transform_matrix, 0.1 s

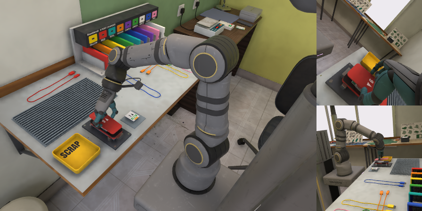R 376 82 52, -9 0 -100, 0 100 0, 27, tips 14 13 92, 13 67 92, 5 38 54. Base. Camera 10 416 586, 35 -65 -67, -82 -56 11
matrix: -0.996 0.001 -0.087 0.376 0.001 1.000 0.002 0.082 0.087 0.002 -0.996 0.052; gripper: 0.027; thumb: 0.014 0.013 0.092; index: 0.013 0.067 0.092; middle: 0.005 0.038 0.054
base: 0.000 0.000 0.000

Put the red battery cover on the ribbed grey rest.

matrix: -0.996 0.001 -0.091 0.395 0.001 1.000 0.003 0.089 0.091 0.003 -0.996 0.051; gripper: 0.012; thumb: 0.014 0.025 0.088; index: 0.015 0.054 0.088; middle: 0.005 0.038 0.053
